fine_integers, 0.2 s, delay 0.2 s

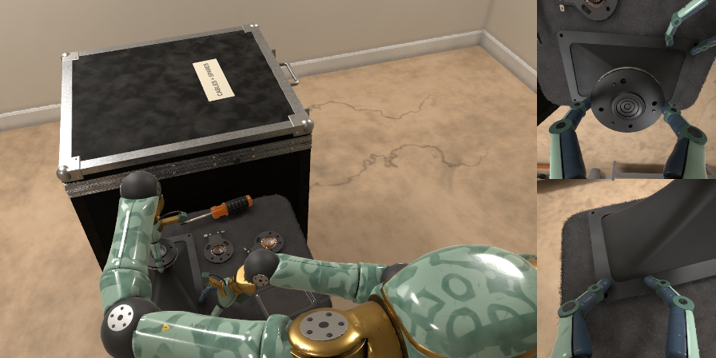R 350 305 753, 14 70 -70, 98 -20 0, 33, tips 0 -22 97, 0 23 97. L 440 364 843, 0 0 -100, -100 1 0, 63, tips 0 38 96, 0 -36 97. Camera -203 299 1617, 70 -17 -70, -27 -96 -3
34998,30547,75315,-19523,-15901,-8193,3323,0,-2163,9654,0,2250,9675,43956,36421,84324,-22063,22308,2,6292,0,3807,9627,0,-3575,9680

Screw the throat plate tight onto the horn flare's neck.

34991,30446,74707,-19604,-15953,-8082,3840,0,-2463,9654,0,2512,9776,43933,36324,84411,-24568,19657,-1,6898,0,4247,9612,0,-3952,9664
